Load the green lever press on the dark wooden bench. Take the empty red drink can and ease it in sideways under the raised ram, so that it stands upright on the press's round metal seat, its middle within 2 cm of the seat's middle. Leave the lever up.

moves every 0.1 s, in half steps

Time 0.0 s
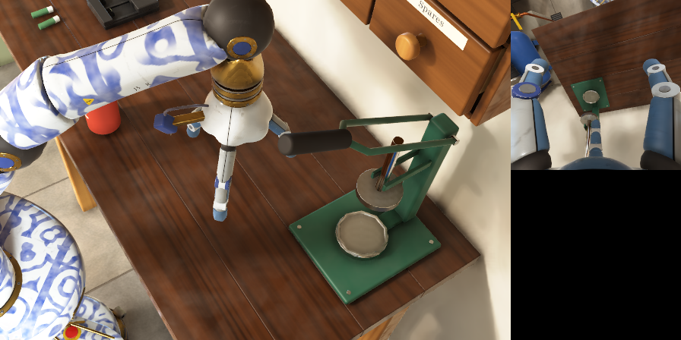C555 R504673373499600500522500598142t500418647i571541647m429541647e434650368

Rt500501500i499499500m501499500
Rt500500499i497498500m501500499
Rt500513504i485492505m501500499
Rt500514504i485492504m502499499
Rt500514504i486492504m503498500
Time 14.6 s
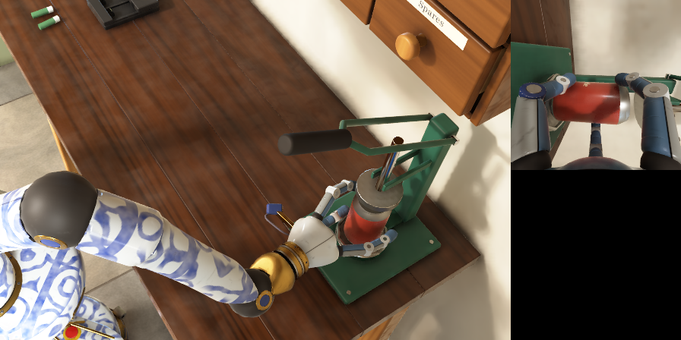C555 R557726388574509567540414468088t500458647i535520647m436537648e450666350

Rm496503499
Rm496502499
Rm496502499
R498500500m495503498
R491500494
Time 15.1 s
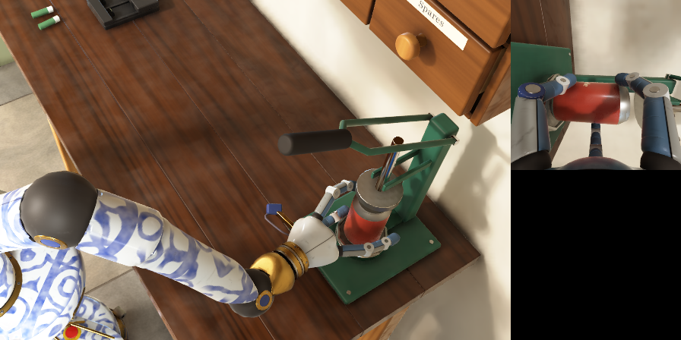C555 R556726388574509567540414468093t500459646i535520647m429541646e450666350

R482500485
R468496473
R454494460
R441488448
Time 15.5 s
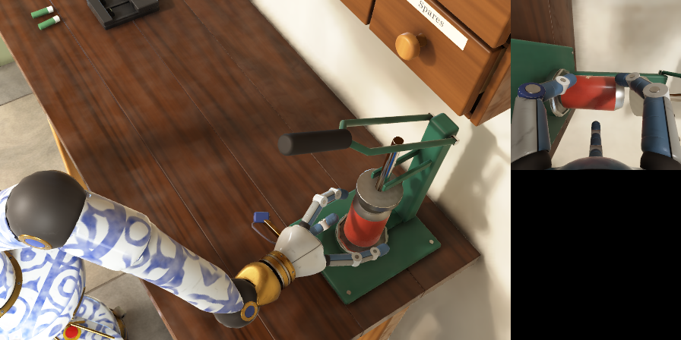C555 R549725382574509567539414468094t500459646i535520647m427542645e446663348

R436484441
R440480446
R450478456
R465484468
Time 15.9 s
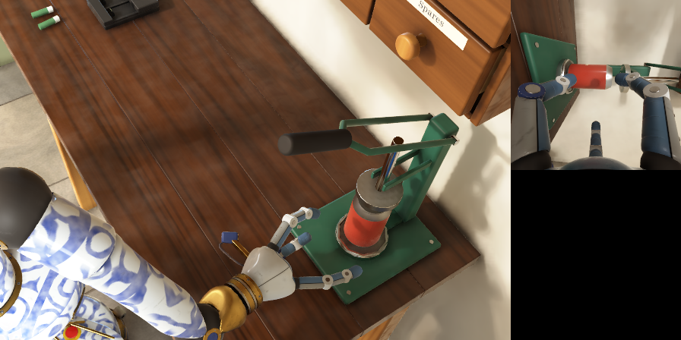C555 R537721371574509567539414467095t500459646i535520647m427542645e437656345

R479490480
R491494493
R498498498
hold
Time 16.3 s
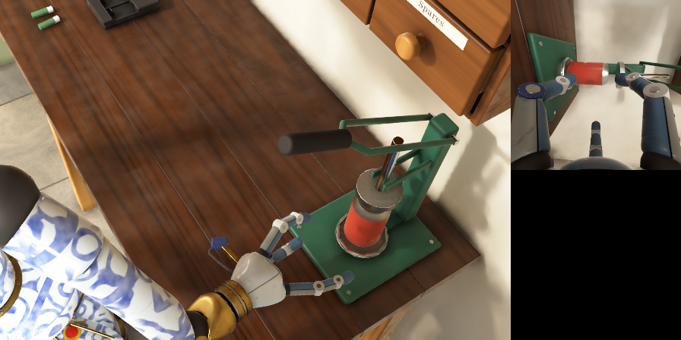C555 R534720368574509567539414468095t500459646i535520647m427542645e435655344

hold
hold
hold
hold
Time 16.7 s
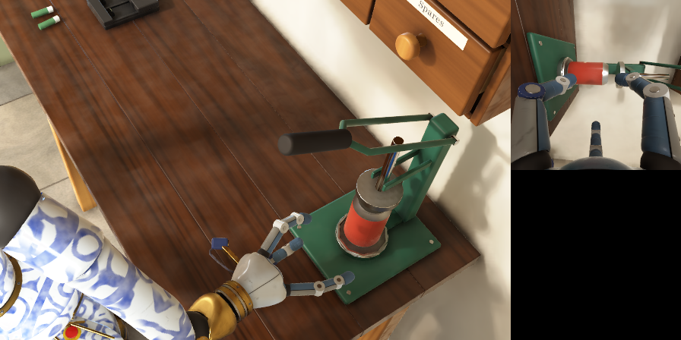C555 R534720368574509567540414468095t500459646i535520647m427542645e435655344

hold
hold
hold
hold
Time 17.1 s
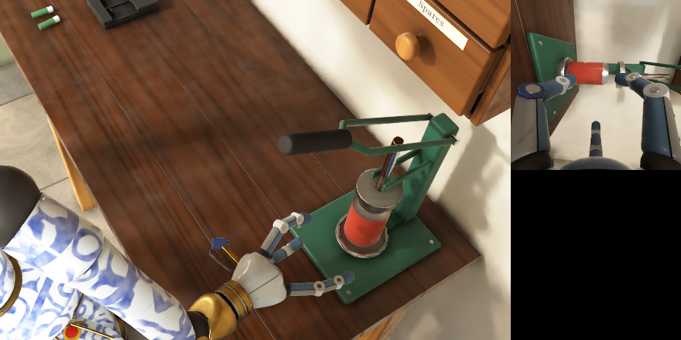C555 R534720368574509567540414468095t500459646i535520647m427542645e435655344

done
